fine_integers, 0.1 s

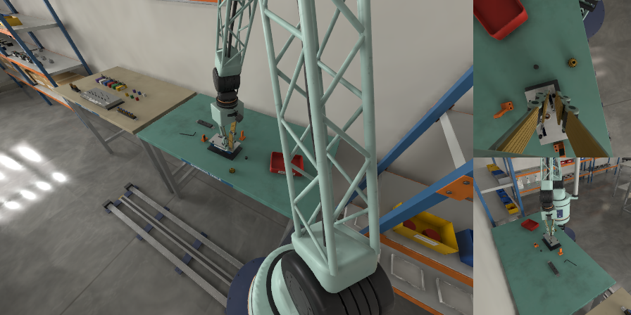R 665 -5 78, 0 0 -100, -25 97 0, 16. Base. Head -21 48. Camera 55 182 686, 63 -24 -74, -35 -94 0
66466,-519,7818,4010,-31124,-55,1648,0,0,0,-3594,8344

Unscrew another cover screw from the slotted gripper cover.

64652,-799,7817,4007,-31176,-26,1508,4,1,5,-3592,8341
